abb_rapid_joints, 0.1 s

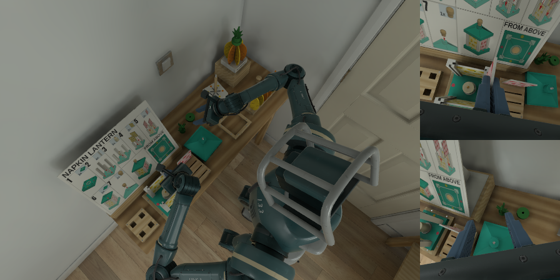R joints 65 65 -62 130 -126 71 49, 480 -212 256, 65 18 -74, 27 -96 0, 50. L joints 65 30 -62 122 -136 97 60, 470 60 250, 58 -16 -80, -27 -96 0, 3. Torso joints 434. Base. Camera 205 239 1247, 17 -35 -92, -90 -44 1
T_ROB_R: MoveAbsJ [65.3,64.5,-62.1,129.7,-125.6,71.4,48.6], vmax, fine, tool0;
T_ROB_R: g_MoveTo 50.4;
T_ROB_L: MoveAbsJ [65.1,29.9,-62.2,122.4,-135.9,97.0,59.6], vmax, fine, tool0;
T_ROB_L: g_MoveTo 3.2;
Set_torso [434.5];
Set_base [0.0,0.0,0.0];

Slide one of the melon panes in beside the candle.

T_ROB_L: MoveAbsJ [62.2,30.6,-64.4,122.2,-139.6,94.3,60.1], vmax, fine, tool0;
T_ROB_L: g_MoveTo 0.2;
Set_base [-0.1,0.0,0.0];
